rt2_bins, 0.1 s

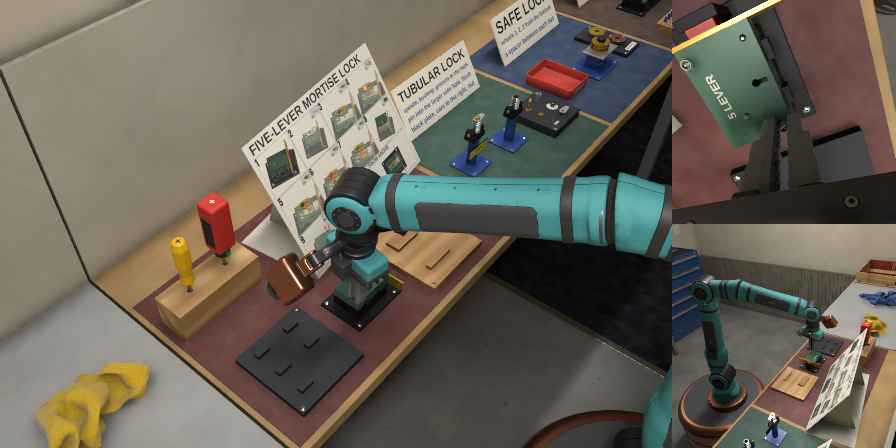R 612 159 69, 0 0 -100, -97 23 0, 8. Base. Camera 143 779 1014, 45 -55 -70, -79 -62 -3

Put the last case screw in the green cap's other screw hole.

0 128 128 128 128 128 128 240 128 128 128
